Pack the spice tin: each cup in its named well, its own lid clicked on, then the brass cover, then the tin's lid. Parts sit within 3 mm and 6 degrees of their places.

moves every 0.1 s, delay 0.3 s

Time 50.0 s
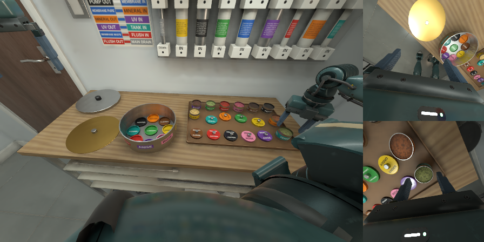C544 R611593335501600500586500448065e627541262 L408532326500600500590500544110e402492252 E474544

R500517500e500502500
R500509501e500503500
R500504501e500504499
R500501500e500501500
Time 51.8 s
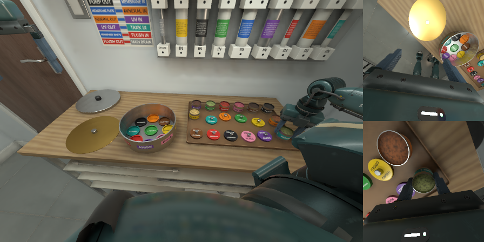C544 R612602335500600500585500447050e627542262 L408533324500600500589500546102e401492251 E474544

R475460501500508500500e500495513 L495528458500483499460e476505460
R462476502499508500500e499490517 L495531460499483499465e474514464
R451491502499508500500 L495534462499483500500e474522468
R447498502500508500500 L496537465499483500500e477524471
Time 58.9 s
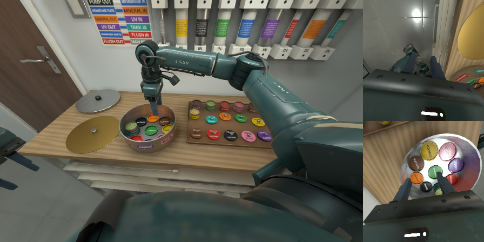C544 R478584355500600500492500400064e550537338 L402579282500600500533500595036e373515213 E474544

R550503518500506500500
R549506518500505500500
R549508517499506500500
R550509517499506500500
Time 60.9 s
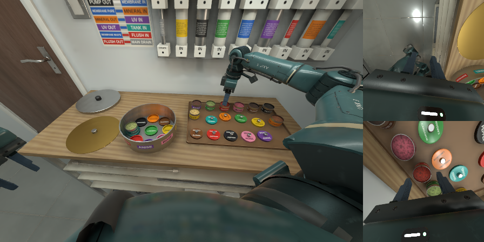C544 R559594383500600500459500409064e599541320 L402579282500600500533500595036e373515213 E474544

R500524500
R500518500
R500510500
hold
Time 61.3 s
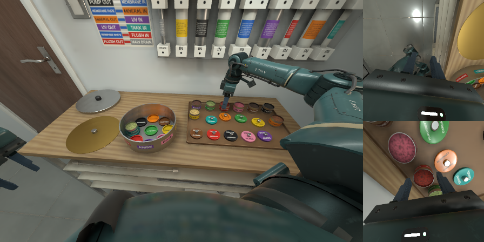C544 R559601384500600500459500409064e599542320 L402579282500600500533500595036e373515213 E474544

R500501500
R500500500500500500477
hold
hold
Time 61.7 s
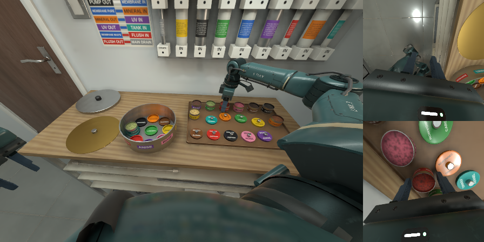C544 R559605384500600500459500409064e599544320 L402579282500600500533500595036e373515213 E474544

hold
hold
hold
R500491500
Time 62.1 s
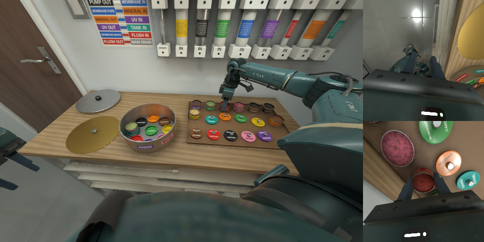C544 R559605384500600500459500409051e599544320 L402579282500600500533500595036e373515213 E474544

R500481500
R499465499
R497455497500501500500
R486455493500504500500
R474465487500509500500
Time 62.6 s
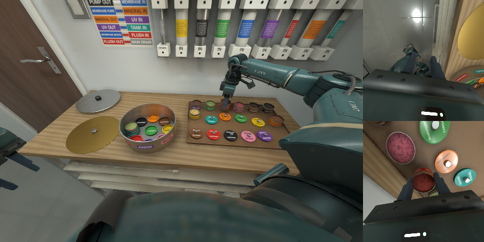C544 R559599384500600500459500409051e599543320 L402579282500600500533500595036e373515213 E474544

R465481483500514500500e492492506
R460494480499517500500
R458500478499519500500
R458501478500519500500
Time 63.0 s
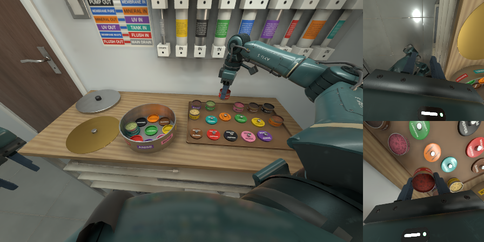C544 R551582380500600500451500413051e598539321 L402579282500600500532500595036e373515213 E474544

R458501479500519500500
R457501479500519501500
R458501479500519501500e479497511
R458501479500519500500
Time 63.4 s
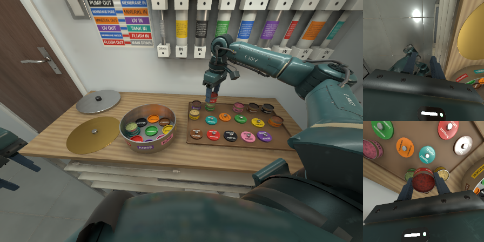C544 R533582371500600500429500430051e593539325 L402580282500600500533500595036e373515213 E474544

R458500479500519500500
R457500478500519500500
R458501478500519500500
R458502479500519500500
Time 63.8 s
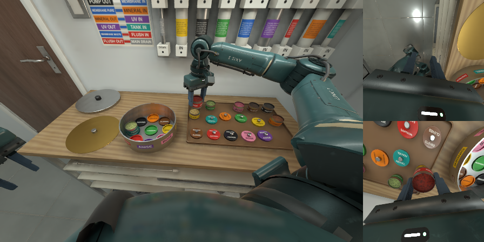C544 R515582361500600500412500452051e584537330 L402579282500600500532500595036e373515213 E474544

R458501479500520501500
R458501479500520501500
R458501479500519500500
R458501479500519500500e463495504
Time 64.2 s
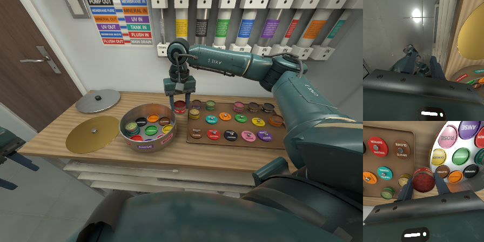C544 R496582352500600500402500479051e571537335 L402579282500600500532500595036e373514213 E474544

R458501479500519500500
R458500479500519501500
R458500478500519501500
R459501479500518500500
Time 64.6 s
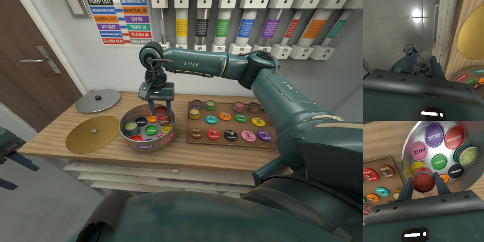C544 R478583343500600500400500508051e555536338 L402579282500600500533500595036e373514213 E474544

R461501480500517500500
R467500483500515501500
R478500489500510501500
R489500495500505500500
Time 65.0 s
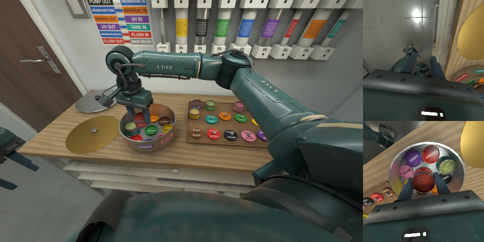C544 R460583334500600500406500535051e537535337 L402578282500600500533500595036e373514213 E474544

R496500499500502500500
hold
hold
hold
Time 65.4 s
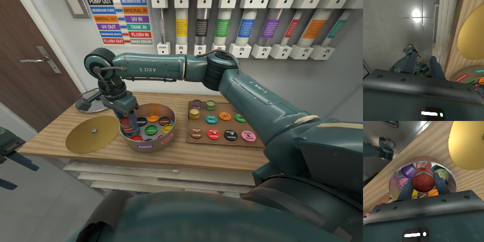C544 R451583329500600500412500547051e526535334 L402578282500600500533500595036e373514213 E474544

R500508500
R500519500
R500532500
R500540500
R500536500
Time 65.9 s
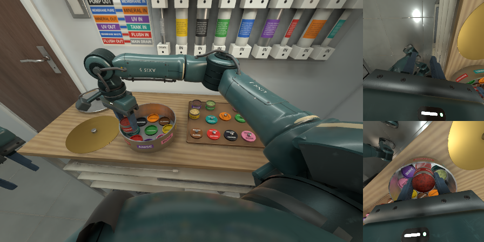C544 R451584330500600500412500547051e526535334 L402578282500600500533500595036e373514213 E474544

R501526500
R500515500
R500509500
hold
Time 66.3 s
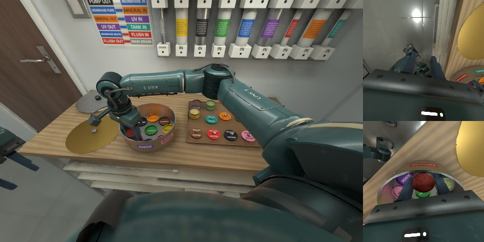C544 R451599329500600500412500547051e526543334 L402578282500600500533500595036e373514212 E474544

R500501500500500500510
R500500500500500500504
hold
hold
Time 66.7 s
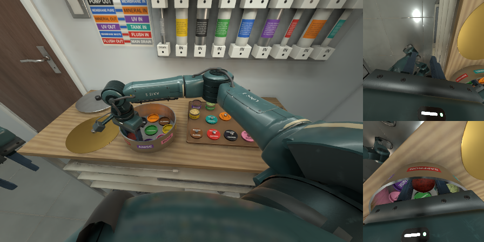C544 R451604329500600500412500547051e527545334 L402578282500600500532500595036e373514213 E474544

R500500500
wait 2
R500492500
R500481500
R500465500
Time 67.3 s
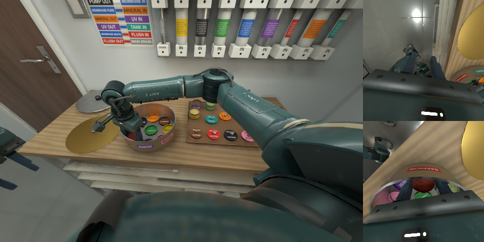C544 R451604329500600500412500547055e527545334 L402578282500600500533500595036e373514213 E474544

R502456501
R514461511500502500500
R527473522500504500509
R537487530500506500500
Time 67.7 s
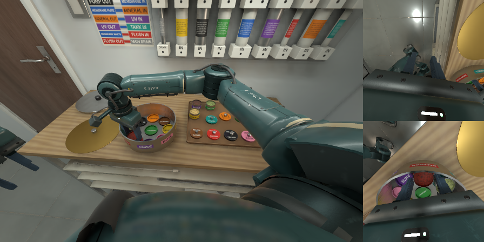C544 R451596329500600500412500547055e527541335 L402578282500600500533500595036e373514213 E474544

R541496533500507500500
R542500535500507500500
R542500535500507500500
R543500535500507499500
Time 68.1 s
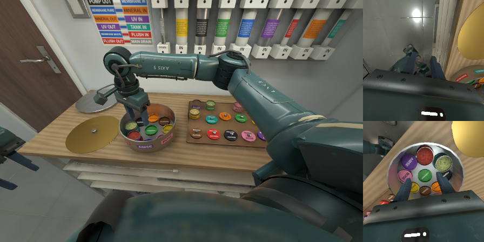C544 R462584338499600500415499552064e537535337 L402578282500600500533500595036e373514213 E474544

R543501535500507499500
R543501536500507500500
R542502535500507500500
R542506534500507500500
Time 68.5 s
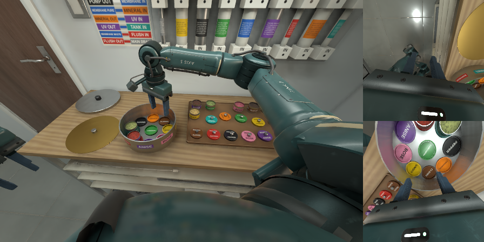C544 R480583353499600500420499561064e554536338 L402578282500600500533500595036e373514213 E474544

R541510534500507500500
R541514534500507500500
R540516533500507499500
R535516529500506499500
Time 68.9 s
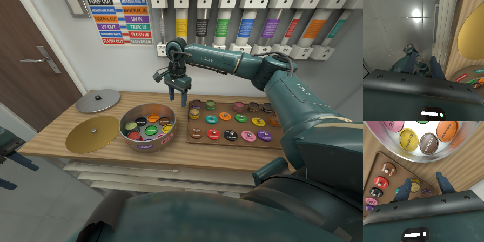C544 R499585368499600500427499569064e567537336 L402578282500600500533500595036e373514213 E474544

R528513524500505500500e508500498
R518508515501504500500e505499498
R509503508
R503501503
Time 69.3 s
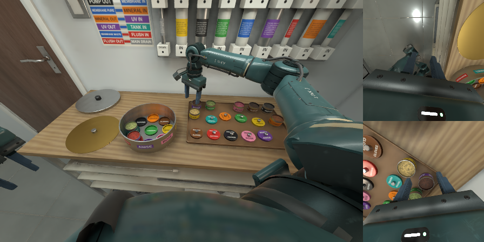C544 R516591382500600499435500576064e573540334 L402578282500600500532500595036e373514213 E474544

R501500501
hold
hold
R500507501
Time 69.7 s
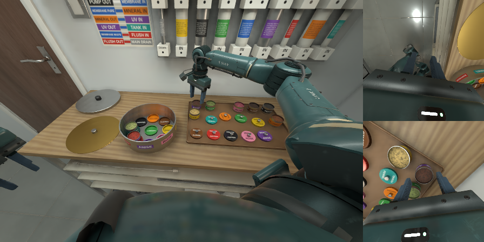C544 R521594386500600500437500578064e575540334 L402579282500600500532500595036e373515213 E474544

R501514502
R501521501
R500523501
R500518500
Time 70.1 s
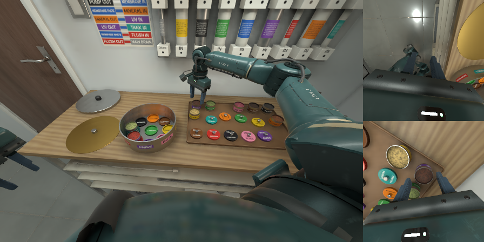C544 R521596387500600500437500578064e575541334 L402579282500600500533500595036e373515213 E474544

R500510500
R500504500
hold
hold
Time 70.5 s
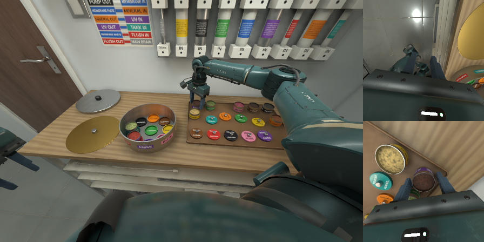C544 R521604387500600500437500578064e574544334 L402579282500600500533500595036e373515213 E474544

R500500500500500500477
hold
hold
hold
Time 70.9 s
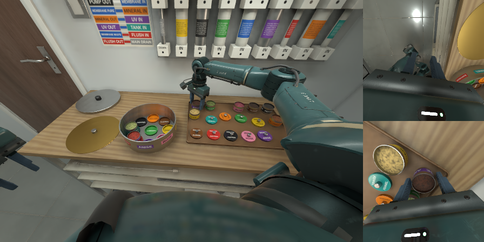C544 R521604387500600500437500578064e574544334 L402579282500600500533500595036e373515213 E474544

hold
hold
R500492500
R500481500
R499465498
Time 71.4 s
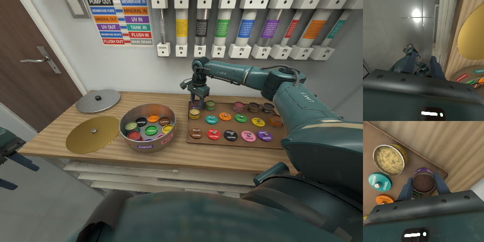C544 R521604387500600500437500578051e574544334 L402579282500600500533500595036e373515213 E474544

R497455494
R491456488500496500500
R484465483499492500500
R477479476499487500500
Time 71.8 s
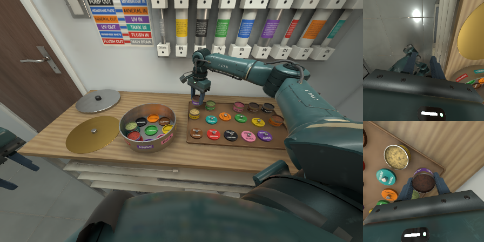C544 R521594386500600501437499578051e575541334 L402579282500600500533500595036e373515213 E474544

R473493470500483500500
R471499467500482500500
R470501466500482500500
R470502466500481500500
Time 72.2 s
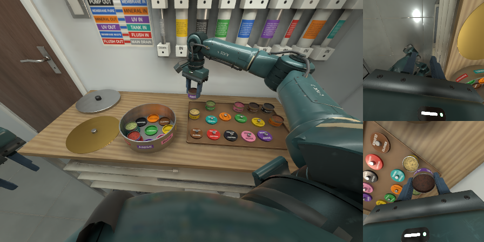C544 R513581378500600500427500568051e574536334 L402579282500600500532500595036e373515213 E474544

R471502467500481500500e488496503
R472501467499482500500e484498504
R471501466499482500500e482499504
R471502467500481500500
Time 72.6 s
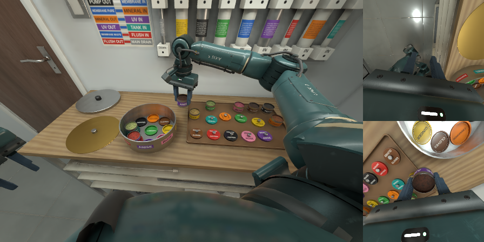C544 R500582363500600501411500545051e570536335 L402579282500600500533500595036e373515213 E474544

R471501467500481500500
R471501466500482500500
R471501466500482500500
R471501467499481500500
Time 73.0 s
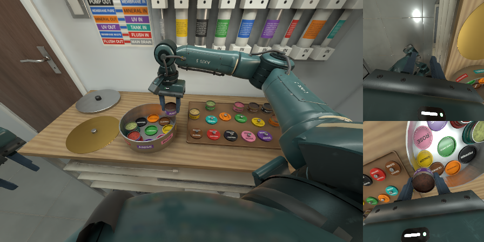C544 R488582349500600500402500518051e563536337 L402579282500600500533500595036e373515213 E474544

R471501467499481500500
R473501470500483501500
R477501474500486501500
R484501482500490500500
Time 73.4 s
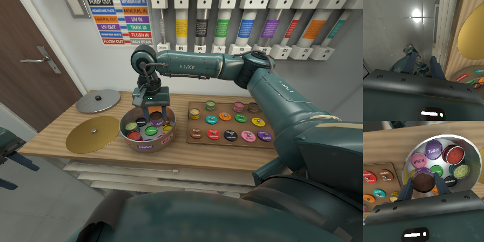C544 R475583334500600500401500490051e551536338 L402579282500600500533500595036e373515213 E474544

R491500491500495500500
R497500497
hold
hold
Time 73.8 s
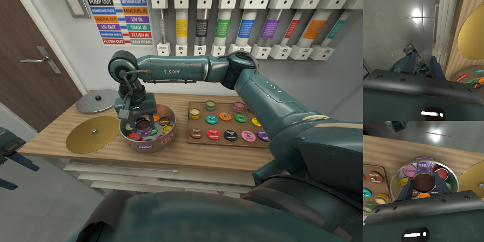C544 R466583324500600500404500472051e541536337 L402579282500600500533500595036e373515213 E474544

hold
R500508500
R500519500
R500533501
R500541501
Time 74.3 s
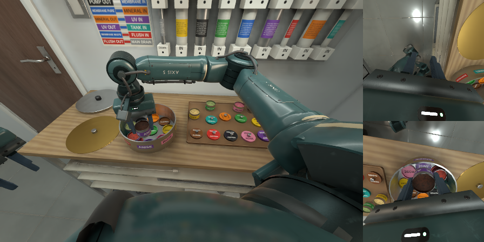C544 R466583324500600500404500471051e540536337 L402579282500600500533500595036e373515213 E474544

R500536500
R500524500
R500515500
R500509500
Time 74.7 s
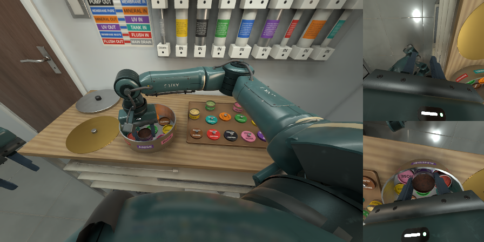C544 R466596324500600500404500471051e540542337 L402579282500600500533500595036e373515213 E474544

R500504500
R500501500500499500510
R500500500500499500504
hold
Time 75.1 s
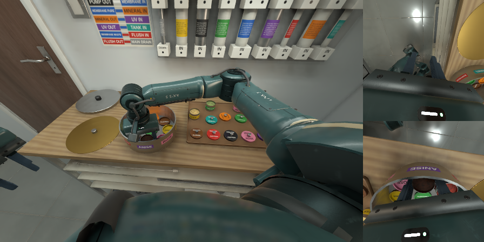C544 R466604324500600500404500471051e540546337 L402579282500600500533500595036e373515213 E474544

hold
hold
hold
R500492500
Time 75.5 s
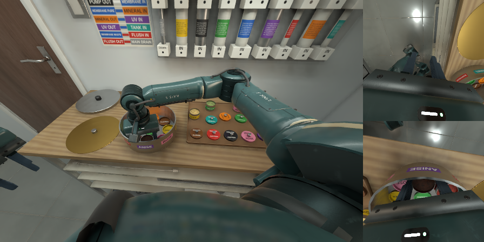C544 R466604324500600500404500471055e540546337 L402579282500600500532500595036e373515213 E474544

R500482500
R500466500
R503456501
R516461507500497500500
R531473515500494500509
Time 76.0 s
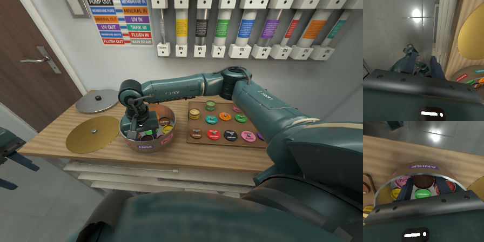C544 R466599324500600500404500471055e540545337 L402579282500600500533500595036e373515213 E474544

R542486522499491500500
R546496525499489499500
R548501526500488499500e548500495
R548501525500488500500e549499491 Le500499500
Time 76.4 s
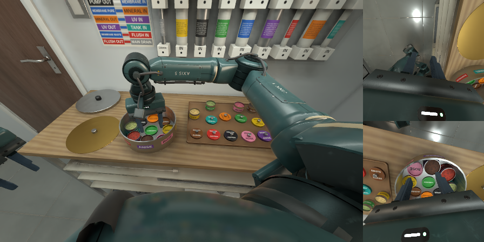C544 R475584328499600500406499465063e547537338 L402579282500600500533500595036e373515213 E474544

R549501525500488500500
R549502526500489500500
R548501526500489500500
R548505525500488499500
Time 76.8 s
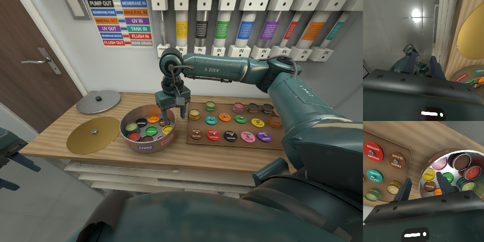C544 R496585339499600499414499449064e568537336 L402580282500600500533500595036e373514213 E474544

R548506525500488499500
R548506526500488500500
R548506526500488500500
R548507525501488500500
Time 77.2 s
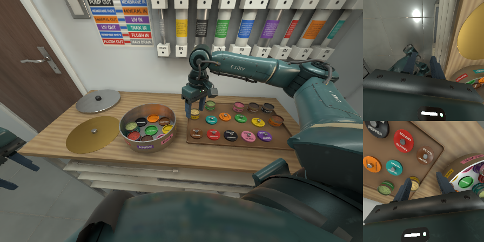C544 R517586350500600499424499435064e586539329 L402579282500600500533500595036e373515213 E474544

R548507525501488500500
R548506525500488500500
R548507525500488499500
R547507525500489499500
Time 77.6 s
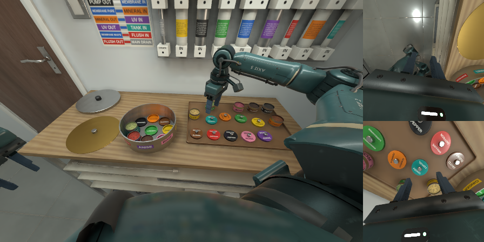C544 R538588362499600500437499422064e599540320 L402579282500600500533500595036e373515213 E474544

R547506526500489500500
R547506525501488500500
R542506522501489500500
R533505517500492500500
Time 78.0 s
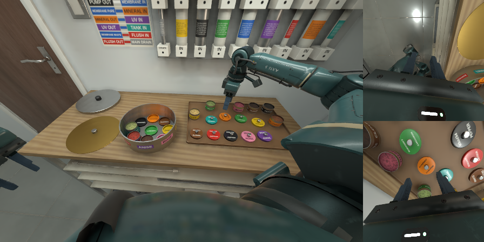C544 R559591373500600499451499413064e605541314 L402579282500600500533500595036e373515213 E474544

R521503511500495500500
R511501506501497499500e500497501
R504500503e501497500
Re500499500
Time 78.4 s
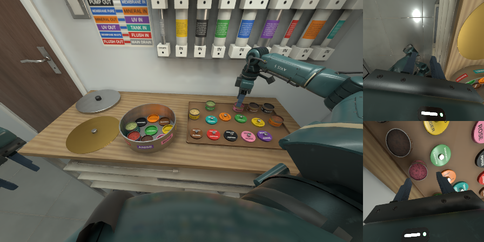C544 R576594381499600499463499407064e607541313 L402579282500600500533500595036e373515213 E474544

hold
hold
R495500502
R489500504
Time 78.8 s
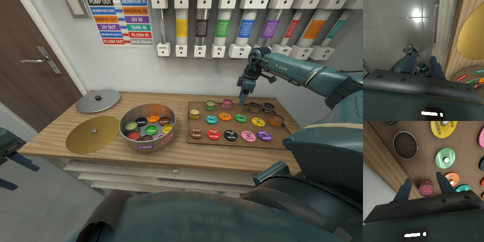C544 R578594382500600500465500406064e607540313 L402579281500600500533500595036e373514213 E474544

R481500508
R475500511
R475500511
R480500509
